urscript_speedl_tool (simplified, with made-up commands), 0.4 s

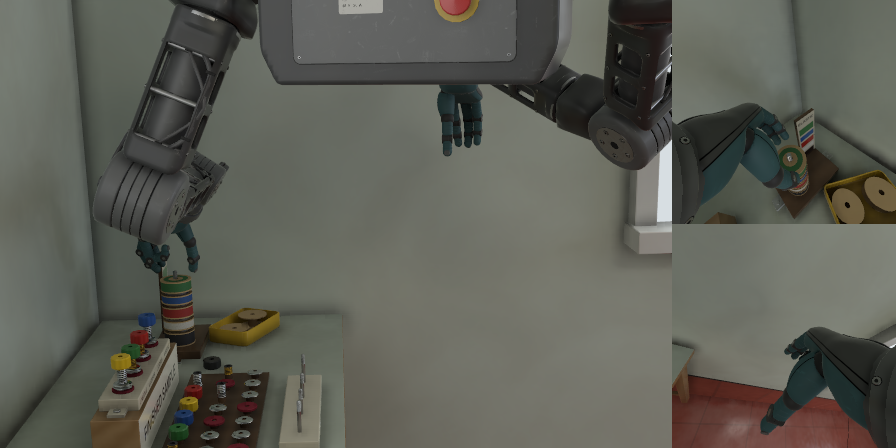R 200 224 1631, 0 100 0, 33 0 94, 96, tips 15 -12 123, 21 106 124, 4 106 125, -13 107 122. L -301 426 1637, 13 93 34, 94 -1 -34, 53, tips 15 -13 124, 24 -81 126, 6 -81 126, -10 -40 66. Base. Camera 591, -1 21 98, 100 3 0

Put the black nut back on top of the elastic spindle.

right: speedl(in_tool([0.000, 0.000, 0.000, 0.00, 0.00, 0.00]), a=5)
right: rq_move(0)
right: set_thumb([0.000, 0.000, 0.000])
right: set_index([0.000, 0.000, 0.000])
right: set_middle([0.000, 0.000, 0.000])
right: set_ring([0.000, 0.000, 0.000])
left: speedl(in_tool([-0.074, 0.123, -0.013, 0.11, -0.49, -0.49]), a=5)
left: rq_move(139)
left: set_thumb([-0.001, -0.011, 0.000])
left: set_index([0.000, 0.016, 0.000])
left: set_middle([0.000, 0.015, 0.000])
left: set_ring([0.000, 0.000, 0.000])
set_base([0.000, 0.000, 0.000])
